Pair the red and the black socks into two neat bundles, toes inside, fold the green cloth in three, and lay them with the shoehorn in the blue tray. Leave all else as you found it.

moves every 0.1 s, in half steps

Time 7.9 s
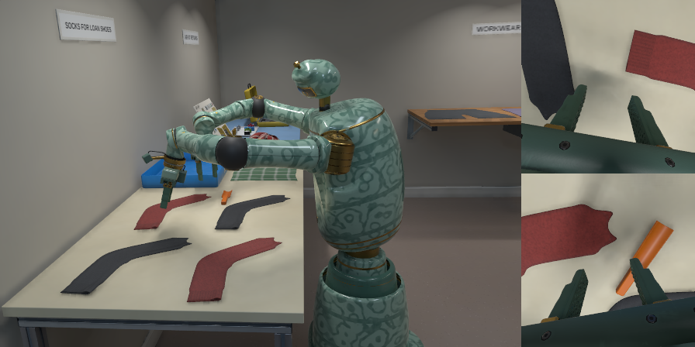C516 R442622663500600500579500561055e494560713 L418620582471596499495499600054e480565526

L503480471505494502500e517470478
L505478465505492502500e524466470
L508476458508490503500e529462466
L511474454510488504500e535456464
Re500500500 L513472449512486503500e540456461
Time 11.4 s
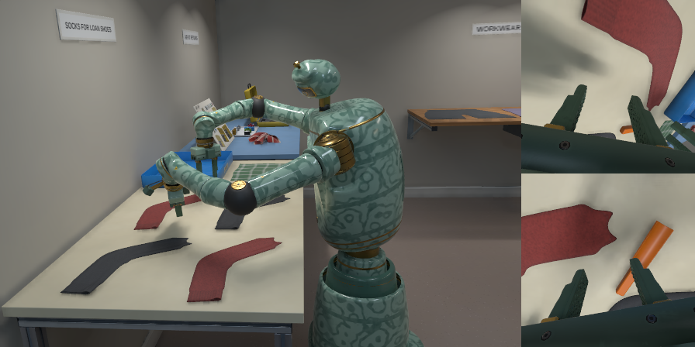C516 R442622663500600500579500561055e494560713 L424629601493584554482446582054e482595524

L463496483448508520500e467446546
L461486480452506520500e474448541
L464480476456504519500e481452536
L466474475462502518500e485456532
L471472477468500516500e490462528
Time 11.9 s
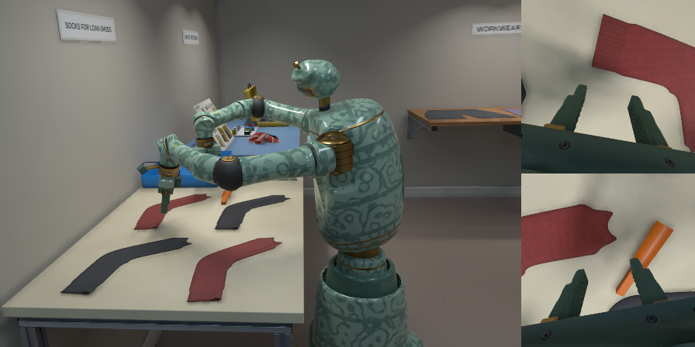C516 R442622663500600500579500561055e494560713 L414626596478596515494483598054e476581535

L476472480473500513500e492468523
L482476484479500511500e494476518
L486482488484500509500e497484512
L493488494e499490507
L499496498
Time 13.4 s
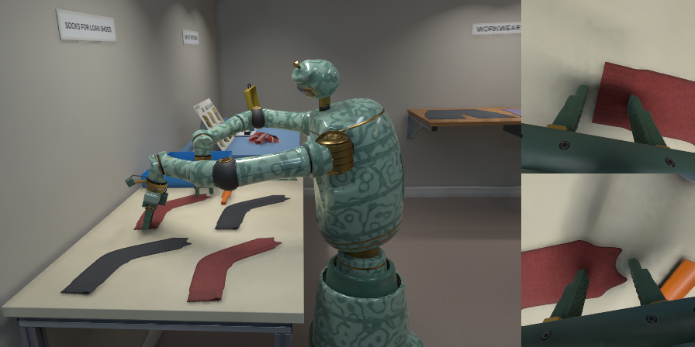C516 R436643671496600497581505558052e494572716 L398642594469595503495495600051e473587548

R499530503 L496534500501500502500
R502518499 L500522500
hold
hold
R499512498500500500497 L499514503501500497497
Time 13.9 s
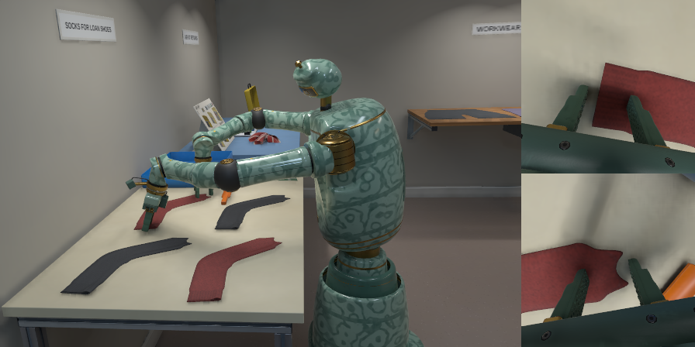C516 R436643671496600498581505558052e493573716 L398643594468595503495495600051e473588549

R497508497498500501485 L500508504501500497485
R493506494 L498506510
R490506491498500501490 L497506508499500498490
R486506488498500501490 L498506512
R487506490500500500490 L498506512498500501490
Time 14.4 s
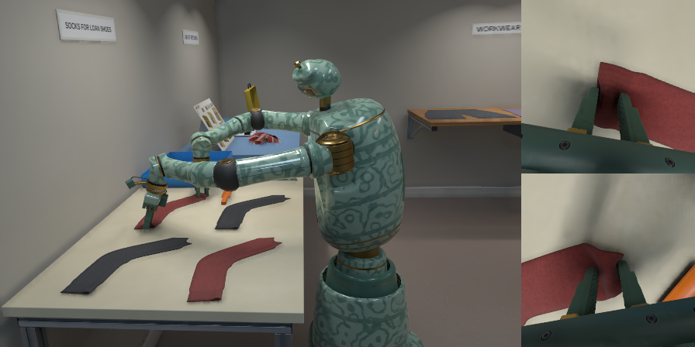C516 R434643670495600497581506558018e493573714 L398643597469595503495495600016e473588551

R490506491500500500490 L499506513498500501490
R490506491500500500492 L499506513500500500492
R487506490500500500492 L498506516499500498492
R489506489499500498495 L497506514499500498495
L500506511
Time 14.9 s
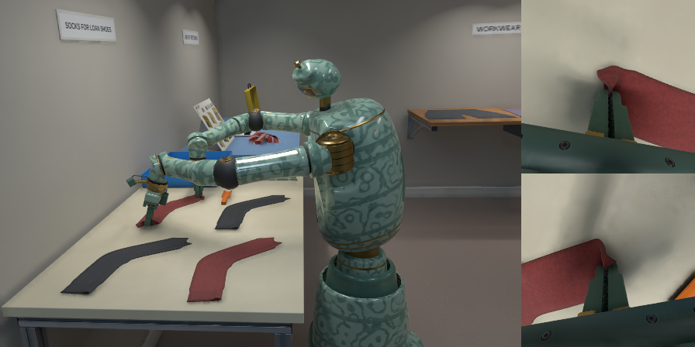C516 R431643668495600497581506558003e491574711 L397643600469595503495496600003e473588555

R499502498 L502504504
R506484498502500499500 L505486502
R512458497504500498500 L511462500497498499500
R519430499503498497500 L519436499
R528416499502500495500 L525422498497498499500e499454481
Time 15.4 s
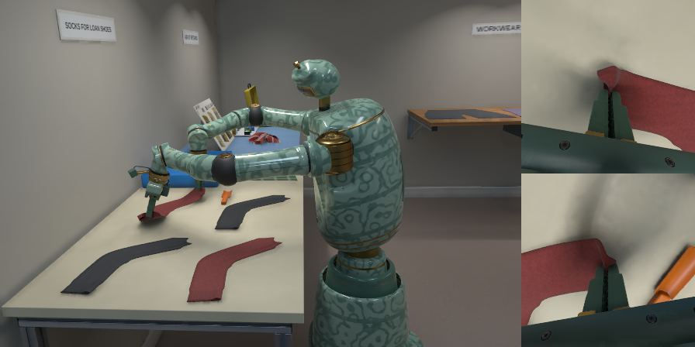C516 R433635667497600498581504558003e491568711 L399635601469595501494497600003e472584553

R539416501502500495500 L535422500495498493500
R553420502501500493500 L545422503497500488500
R568430502499502492500 L561428505499502481500
R581440503497504493500 L573438504500502474500
R591454505495504493500 L583450506500502470500
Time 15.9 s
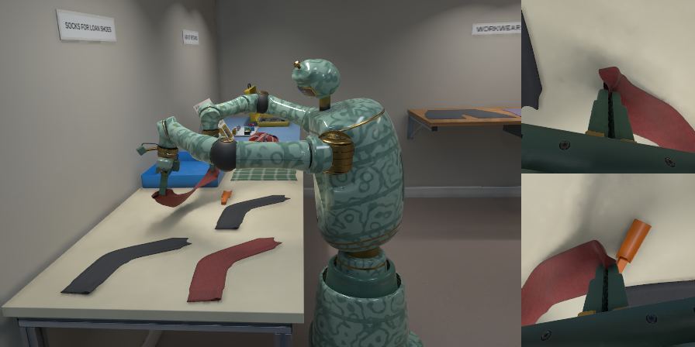C516 R450614667501600497582501557003e499556719 L415615601482598500495500600003e473572548

R594462506493504494500 L588460508501502467500
R589468506493504494500 L583468506501502467500
R581472503495502493500 L573472504501504471500
R569476504495502493500 L561476505501504476500
R554482503 L547482504500502480500
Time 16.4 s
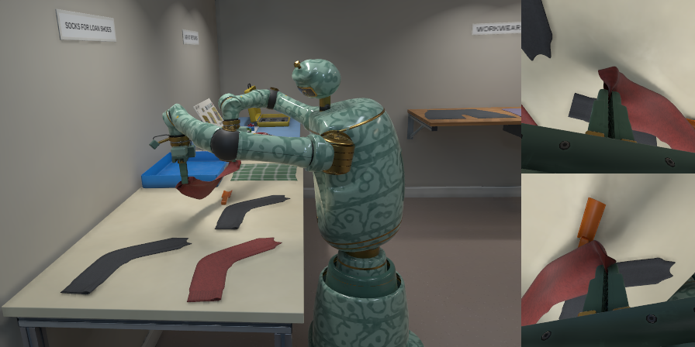C516 R470607668504600492584501555003e509554731 L433608602505600500498500600003e474564545

R531490502498502496500 L528490504
L511496500500500496500
hold
L500498500499500498500
hold
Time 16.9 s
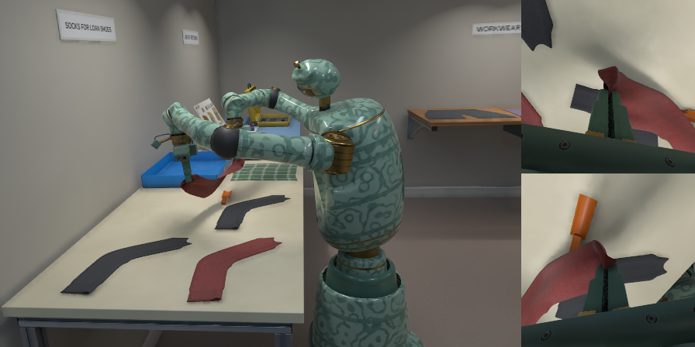C516 R473606668506599491584500554003e511554733 L436606602510599500499500600003e475563545

hold
L502500499
hold
B500501500
B499505500
B498512500
B496520500
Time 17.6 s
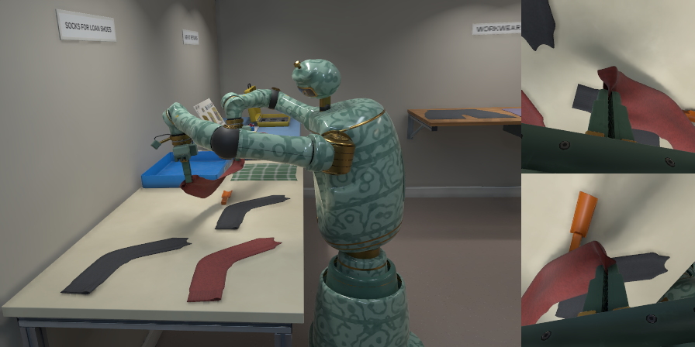C516 R473606667506599491584500554003e511554730 L436606601510599499499501600003e475563543

B495527500
B494534501
B492540501
B491546500
B490551500
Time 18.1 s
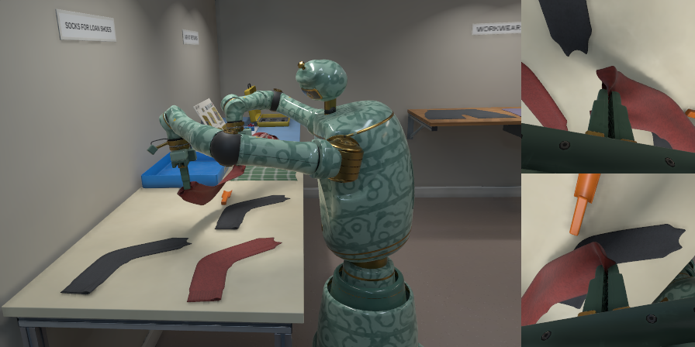C516 R475606646506599491584500554003e513554710 L438606580510599500498501600003e477563523

B489555501
B489559501
B489560500
B488562500
B488562501
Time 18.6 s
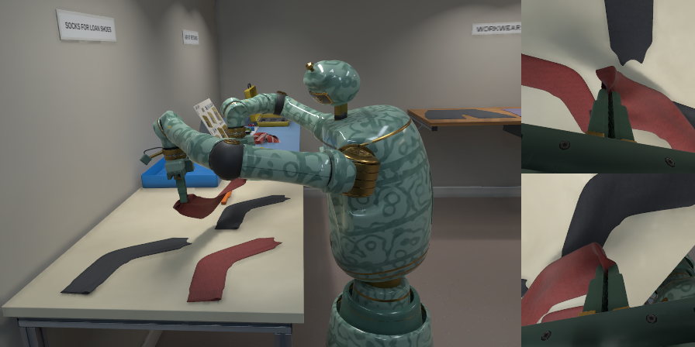C516 R478606614506599491584500554003e516554678 L441606548510599500498501600003e480563491

B488562501
B489559501
B489556501
B489554500
B490550500
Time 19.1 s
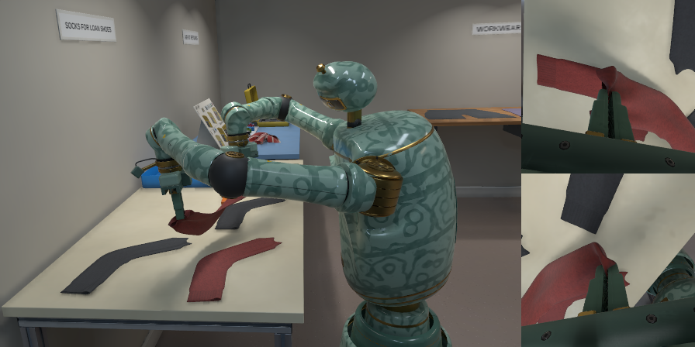C516 R481606582506599491584500554003e519554646 L445606515510599500498500600003e483563459

B492544501
B493537501
B494531500
B495524500
B497517500
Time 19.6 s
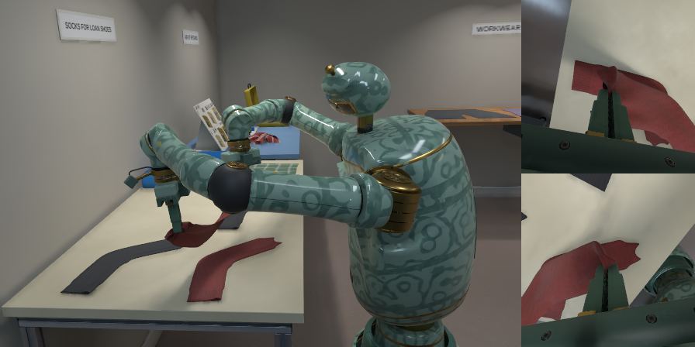C516 R483606562506599492584500554003e520554627 L447606495510599500498500600003e485563439

B499509500
hold
hold
hold
hold
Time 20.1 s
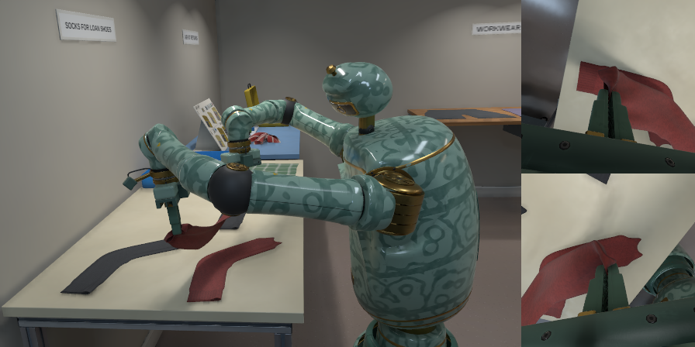C516 R483606560506599491584500554003e520554624 L447606494510599500498501600003e485563437

hold
hold
hold
hold
hold
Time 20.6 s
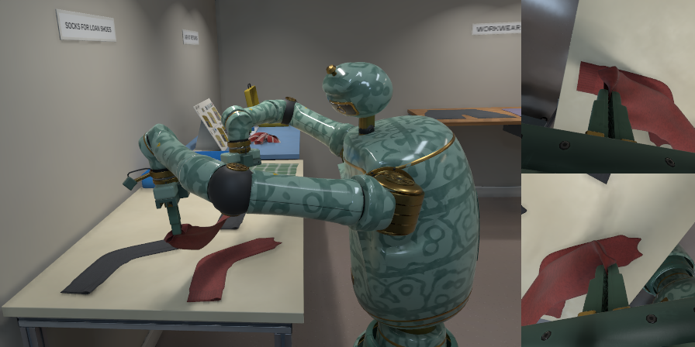C516 R483606560506599491584500554003e520554625 L447606493510599500498501600003e485563437

hold
R494526502506498504500 L500526504500500506500
R491552504511498506500 L499554509499498513500
R496566502512498508500 L504568505499498513500
R506568498509496507500 L513568499501498513500
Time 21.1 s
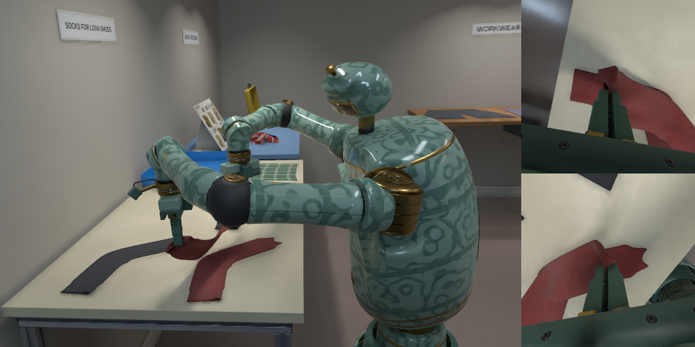C516 R482616561502600498583499555003e518556623 L447616495504600500497501600003e485569434

R522564491504498505500 L525564492
R534560483 L534560483
R543554480 L543556478
R548550475 L548552475
R546548476 L549550477
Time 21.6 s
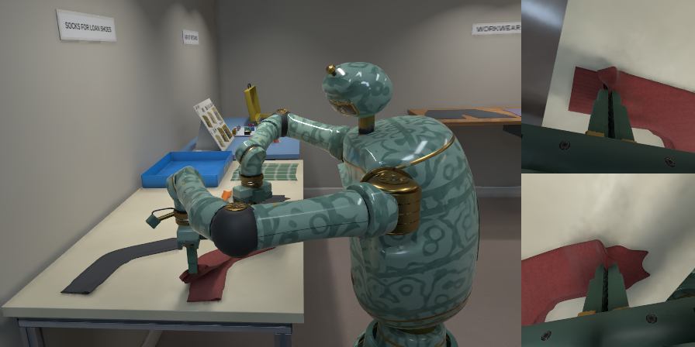C516 R490632556500600500583500556003e515564623 L456632490500600500496500600003e487578424

R542548480 L543550480e515536468
R527544487 L527546487
R515538494500500500514 L512538493498500501514
R512522503 L504520490
R515506509500500500529 L504506483500500500532
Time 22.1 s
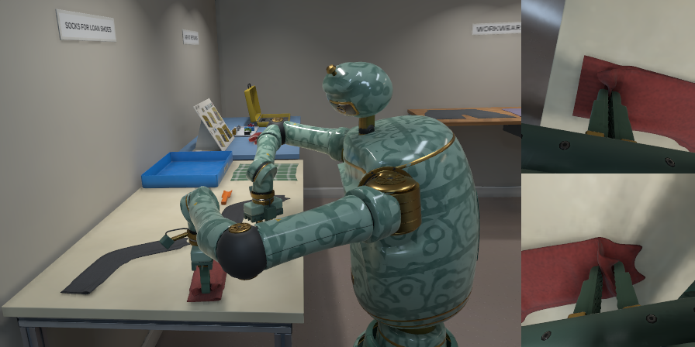C516 R497642553500600500583500556017e513571621 L462642487499600500496500600003e490585419

R517500510 L503506477
R518498512500500500518 L503506477499500498540
R518498512 L503506477499500498540
R515498511 L502498480499500498524
R512492503 L500480485
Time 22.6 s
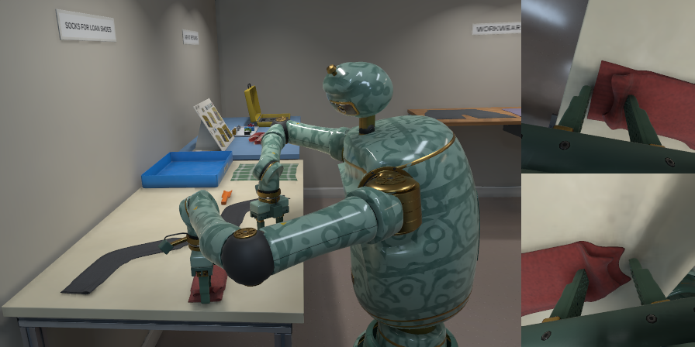C516 R502642556500600500583501556053e516571625 L462642481500600501496499600052e492585414

R507484497502500499504 L500458489498500501505
R506478493 L502442480
R505476491 L504436464500500500500
R504476490 L505444450
R505478491500498500503 L504458442499500498503
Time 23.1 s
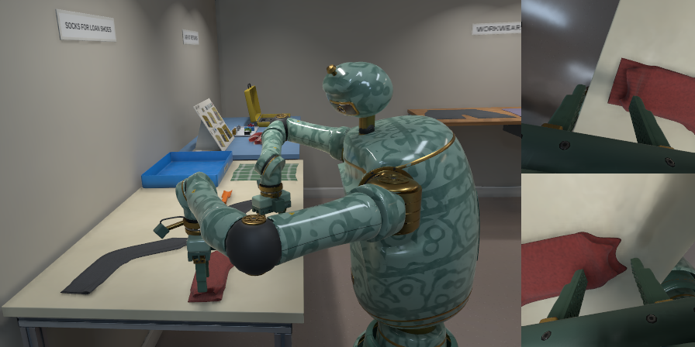C516 R503637554500600500583500556057e515568624 L463629473499600500496500600057e495577408

R506480493 L503470446
R504482494 L504478457500500500500
L503488477
hold
R500500500 L500498500
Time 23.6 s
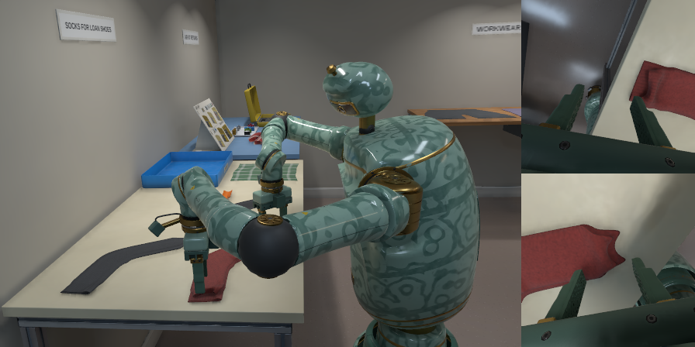C516 R504634553500600500582500557060e515566623 L463624464500600500496500600060e500574401

hold
R501500502
R498512510497500503500
R494528518493500509500
R495536515493500509500
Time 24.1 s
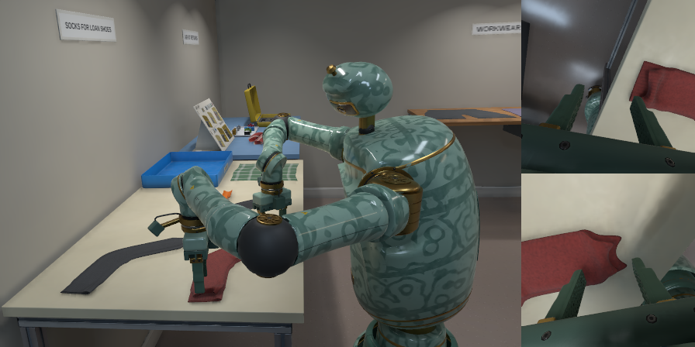C516 R503637555497600498582504557060e517568626 L463624464500600500496500600060e500574401

R498536510
R498532505499500503500
R499522503499500503496
R500512500
R498506496500500500487
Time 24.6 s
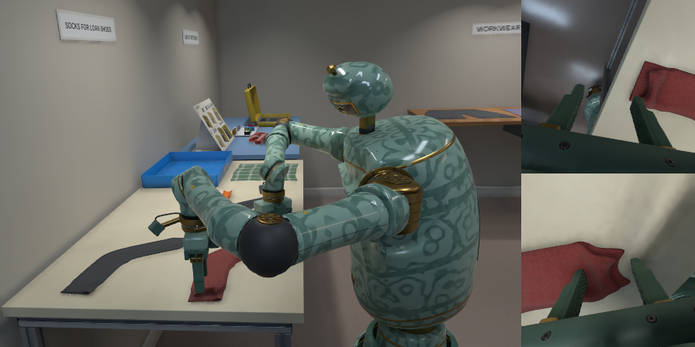C516 R502643557494600496582507557057e519572628 L463624464500600500496500600060e500574401

R493506494
R490506491500500500489
R490506491
R491506493499500498490
R489506494
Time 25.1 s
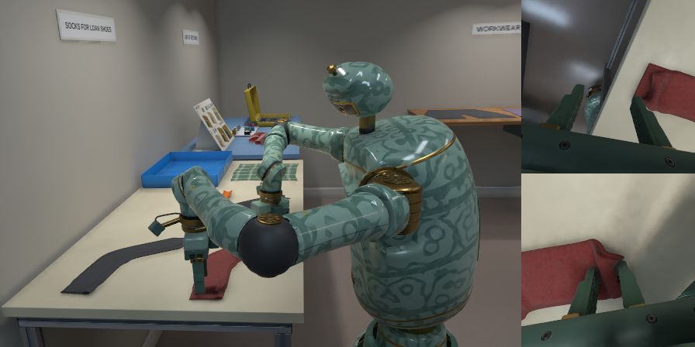C516 R500643555494600496582507556025e517572626 L463624464500600500496500600060e500574401

R491506493500500500490
R490506491
R491506493500500500493
R488508492499500498493 L500500500
R488508492
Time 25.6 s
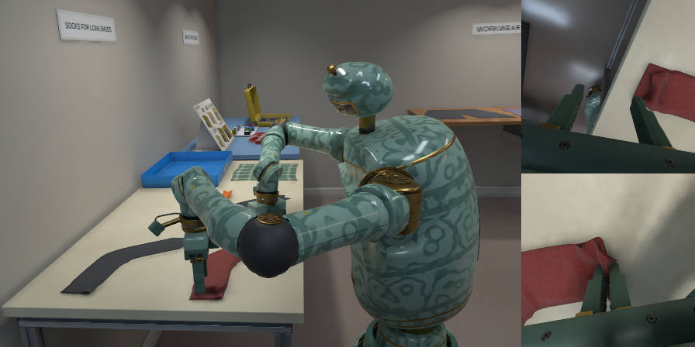C516 R497643553494600496582507556006e515572624 L463624464500600500496500600060e500574401

R491508493
hold
hold
hold
R485490489503500497500
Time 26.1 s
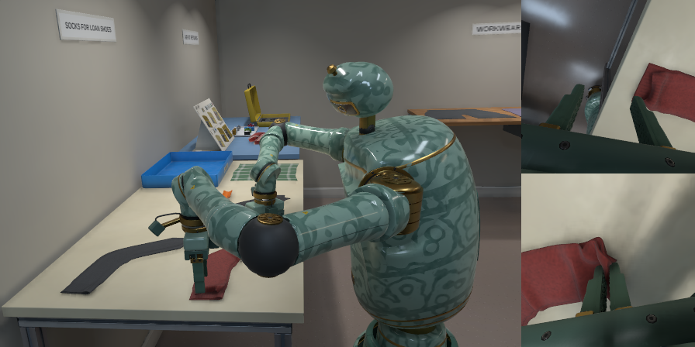C516 R496643552495600496582507556006e514572623 L463624464500600500496500600060e500574401

R469472478505500496500
R457454470506496493500
R456444467506494493500
R451442462506488493500
R449448456506482493500
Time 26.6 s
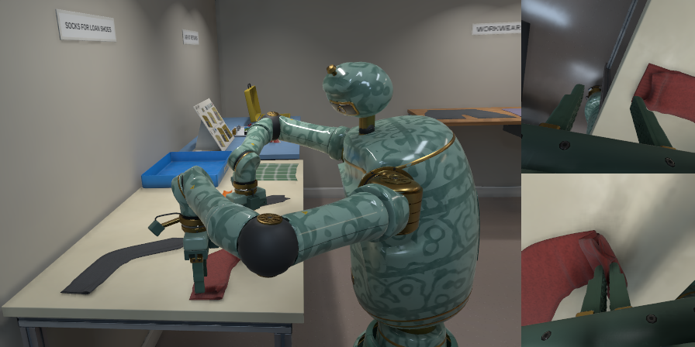C516 R485631545500600501580499561006e507564612 L463624464500600500496500600060e500574401

R449462450506476493500
R451480445506472493500
R455506441508472492500
R462528440508474494500
R470544443507476497500
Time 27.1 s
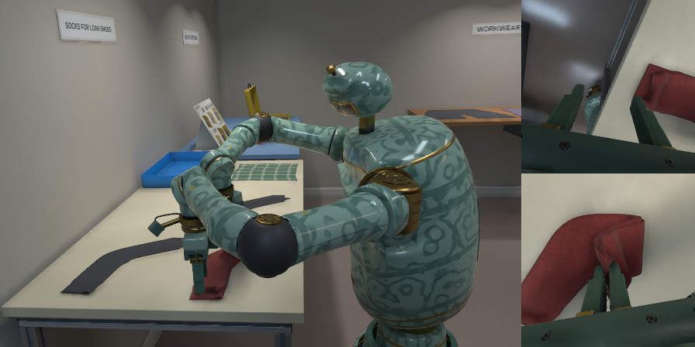C516 R472629530507599508562489577006e498561590 L463624464500600500496500600060e500574401

R476550449506478498500
R483544459504482498500
R487534469502488499509
R490518476503494501500
R490506482501498502515
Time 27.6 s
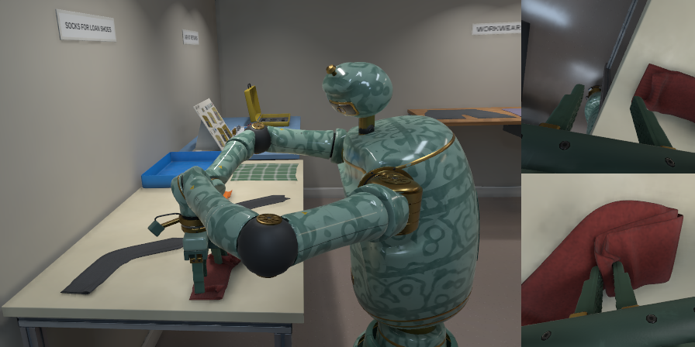C516 R467639519508599514551484585028e494567574 L463624464500600500496500600060e500574401

R492500486
R493500483498500501500
R485502465493500505500
R477498451488500507500
R483464464484500509500
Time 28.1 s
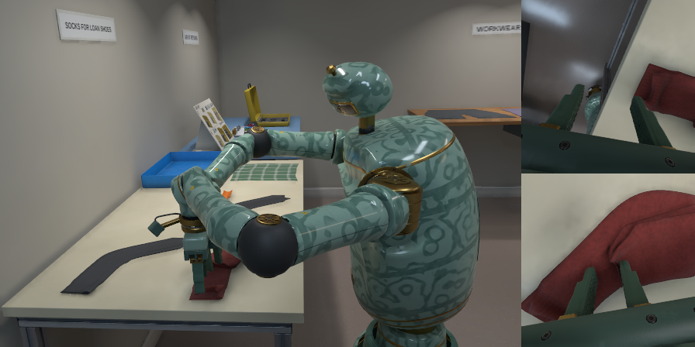C516 R463639512506599509551489585030e494568568 L463624464500600500496500600060e500574401

R494428492482500510503
R507428538488500507500
R517452577493500505500
R520474600
R522486608499500498505
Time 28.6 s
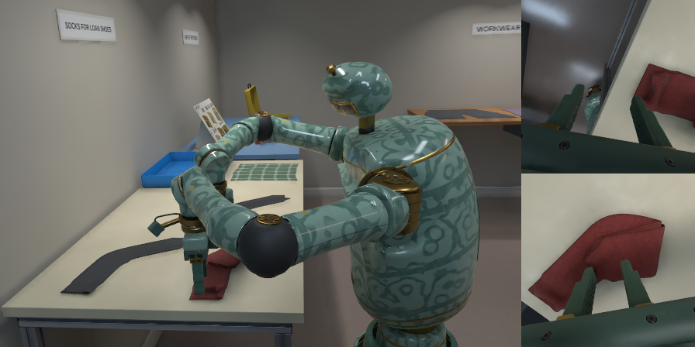C516 R465625526499600500551501586038e497560587 L463624464500600500496500600060e500574401

R524490609
R524490609501500497503
R524490609
R524490609502500499503
R524492609
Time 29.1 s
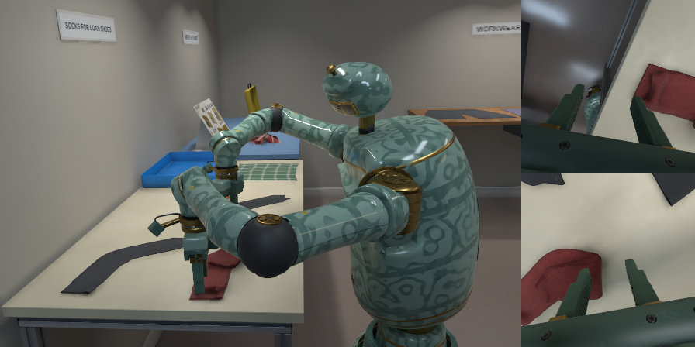C516 R472622555499600499551501586044e509558613 L463624464500600500496500600060e500574401

R522490610
R522490610
R523490607501500497505
R524492603
R521492597
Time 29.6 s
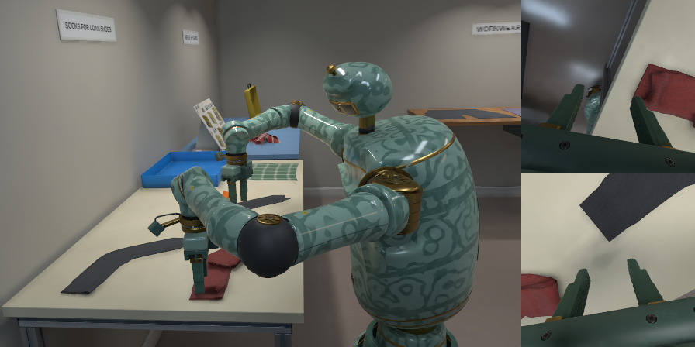C516 R478620583500600499551501586049e528558632 L463624464500600500496500600060e500574401

R517494582
R514494564
R508498536
hold
R503500501
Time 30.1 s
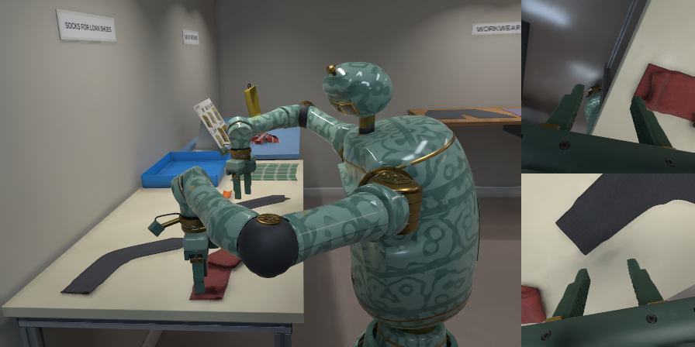C516 R480619594500600499551500586049e537559638 L463624464500600500496500600060e500574401

hold
L502502504
L501514523502500499500
L501532543504500500500
L500546563507500501500
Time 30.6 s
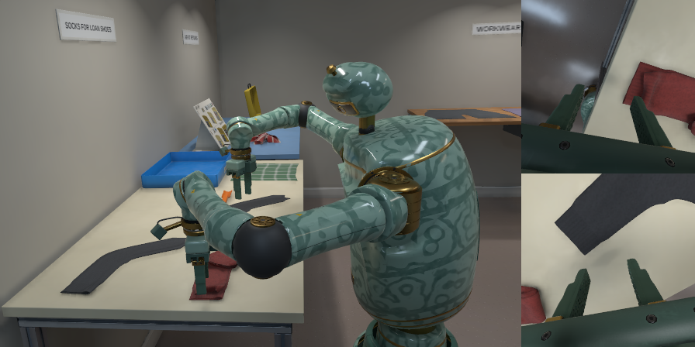C516 R480619594500600500551500586049e537559638 L463629471500600502496498600060e498576404

L502554571507500501500e473544539
L502556562507500501500
L502556545507500501500
L502546525
L502534510503500501497
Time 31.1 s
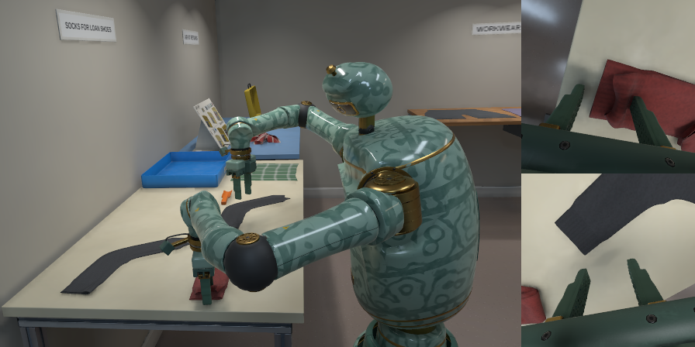C516 R480619594500600500551500586049e537559638 L463642483500600507496493600060e493586412

L502518504
L500512504500500500488
L500512511
L499512513502500499489
L501512513
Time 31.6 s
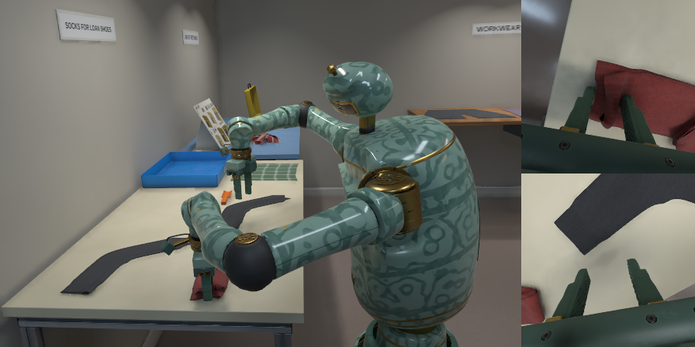C516 R480619594500600500551500586049e537559638 L463643485499600508496492600035e493587414

L500512511500500500489
L501512513
L500512511497500499490
L500512511
L500512511497500499493
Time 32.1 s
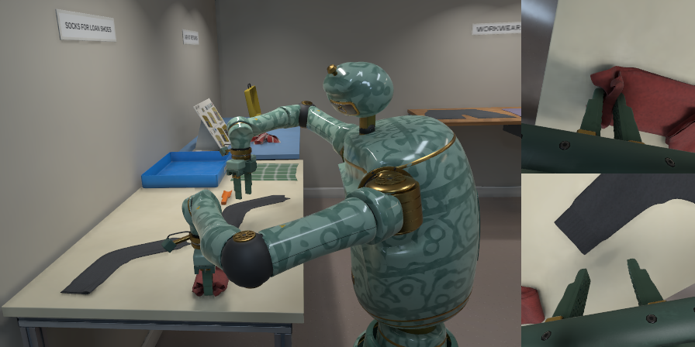C516 R481619594500600500551500586049e537559638 L463643488499600508496492600008e491587416

L500512515497500499493
L500514515
L501514508500500500500
L502514504
hold
hold
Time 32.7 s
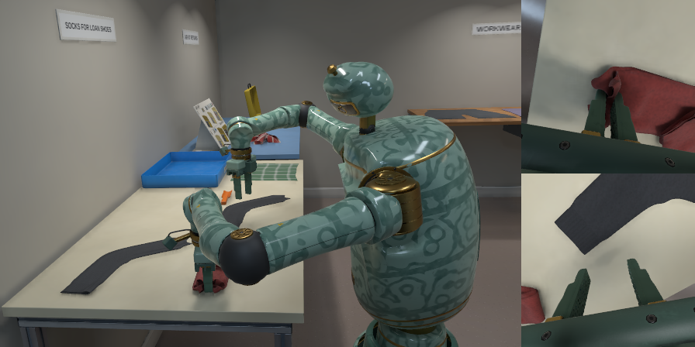C516 R481619594500600500551500586049e537559638 L463643490499600507496493600008e490587418

R498500501 L501496517497500497500
L500478535493500499500
L497458549491500499500
L499444555491504499500
L500442561492506501500
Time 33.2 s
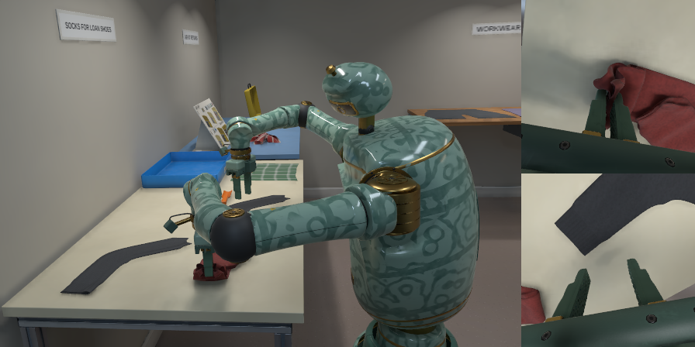C516 R480619594500600500551500586049e537559638 L463635500500600501497499600007e486580430

L500448563492508501500
L502458566489512500500
L504470570489516500500
L507494573490518502500
L512518569490516502500
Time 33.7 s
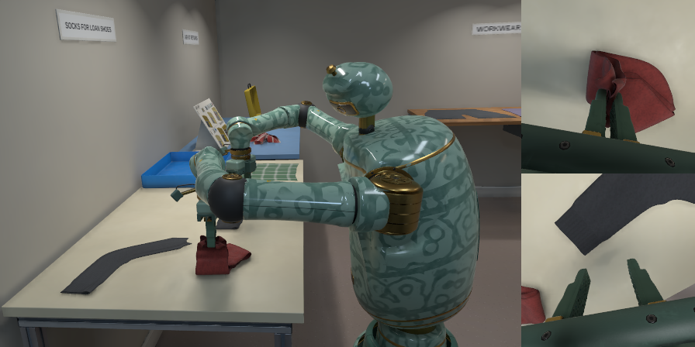C516 R480619594500600500551500586049e537559638 L464626518499600492509508599007e483571452

L513536562490514502500
L512544554492512501500e506534567
L511540541494510502500
L509532531496508502508
L507516523
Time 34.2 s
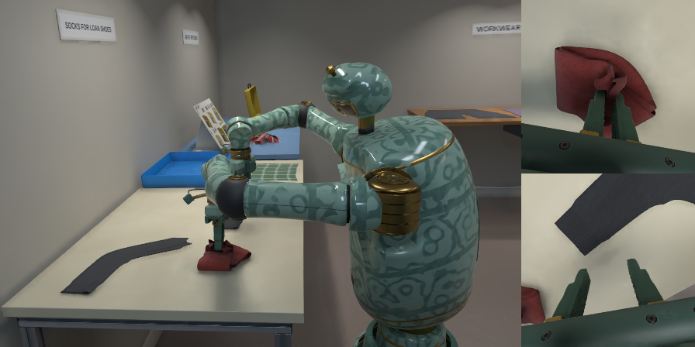C516 R480619594500600500551500586049e537559638 L467636532497599485519515597015e485578469

L506506519500502500515
L503500516
L504500520
L510502533504500500500
L513502547509500501500
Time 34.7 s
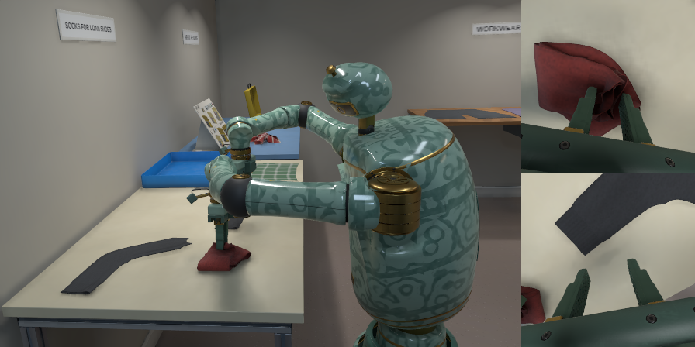C516 R480619594500600500551500586049e537559638 L469637538498599486520514597030e487579475

L513482551513500499500
L512458545516500497500
L506438526518500497500
R500498496501502502500 L500436504514500498503
R492500482501508502500 L478458474509500505500
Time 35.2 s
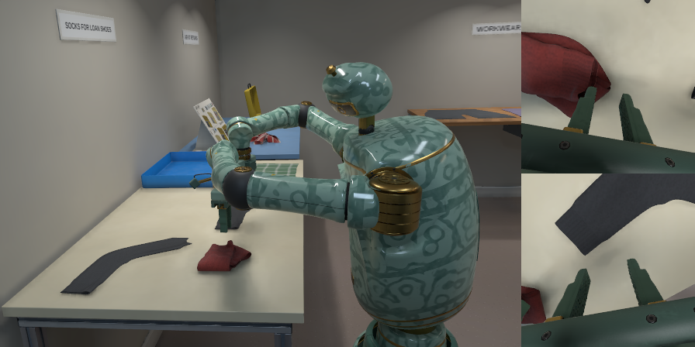C516 R480619594500600500552500586049e537559638 L471626547500600499520501598033e487574476

R484504468500514500500 L458486451504500509500
R477506455499520498500 L439498432503500512500
R475506450500522500503 L431500425504498514505
R475504445500524500500 L430498421502498514500e490516430
R474506444500526500500 L432498420502500514503
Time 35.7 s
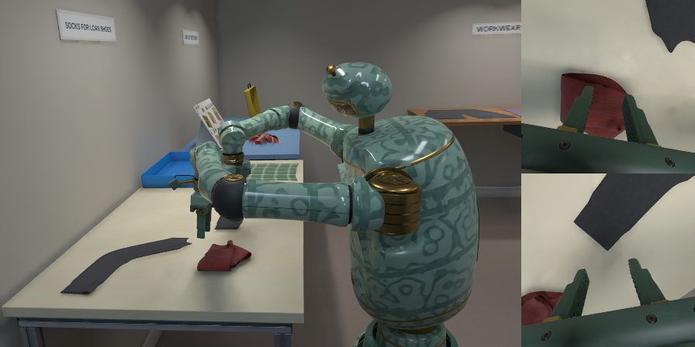C516 R474620582500600500566500575052e526559631 L454624530488599503519500598038e483575459

R472506444501526502500 L430498421502500514500
R472506444501524502500 L430498421502498514503
R472504444498524501500 L431498423503498516500
R474506444498524501500 L431498423503498516503
R475506445500524500500 L431498423501498517500
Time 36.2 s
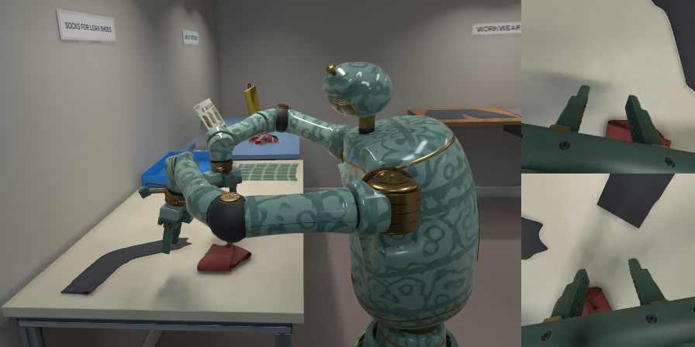C516 R466622567500600500582500557052e514560620 L435624509474597505518500598047e483579443

R474506448500522500500 L431496423503498516500
R476504454501520502500 L434498426502500514500
R480504458501518502500 L439498432501500513504
R484502468499516503500 L450496443501498513500
R489502474498512501500 L462496457502498510500
